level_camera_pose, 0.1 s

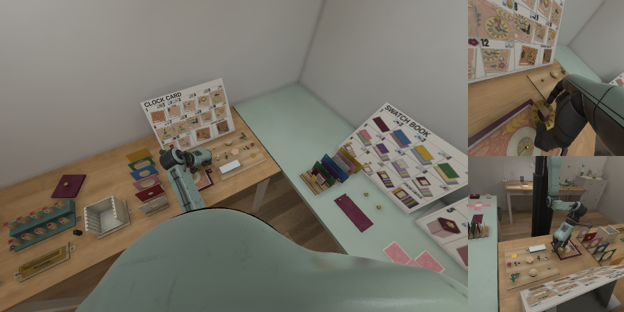R -163 790 475, 0 100 2, 63 -1 78, 33, tips 20 20 136, 21 91 137, 8 54 77, -13 51 68. Base. Camera 832, 0 83 56, 100 0 0
R459697369500600502563499578033t500500500i500500500m500500500r500500500 B500500500

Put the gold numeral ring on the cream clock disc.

R451702359500600500576500566018t500505499i501495499m500499501
